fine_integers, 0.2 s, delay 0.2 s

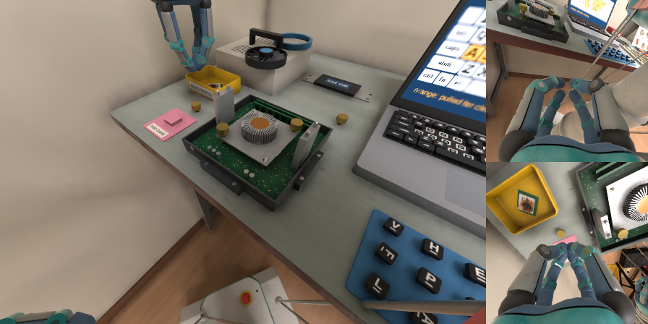R 475 -67 952, 0 0 -100, -76 65 0, 2, tips 0 -8 124, 7 0 124, 0 7 125, -6 0 124. L 169 99 873, 19 -95 -26, -33 -31 89, 13, tips 0 14 123, 13 0 124, 0 -13 124, -13 0 123. Base. Head -21 50. Camera 148 -28 1071, 60 -23 -77, -36 -93 0
47460,-6684,95248,13094,-28536,-32,158,0,-754,12390,653,0,12414,0,744,12455,-643,0,12429,16946,9927,87335,18486,-1848,4117,1344,0,1354,12316,1350,0,12354,0,-1330,12368,-1335,0,12322,0,0,0,-3716,8726

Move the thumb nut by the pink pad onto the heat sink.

48827,-5441,92070,18803,-25215,-90,0,0,-213,12135,-47,0,12038,0,44,12055,62,0,12052,16965,9941,87242,18491,-1852,4110,1320,0,1364,12316,1361,0,12352,0,-1343,12367,-1346,0,12320,0,0,1,-3716,8727
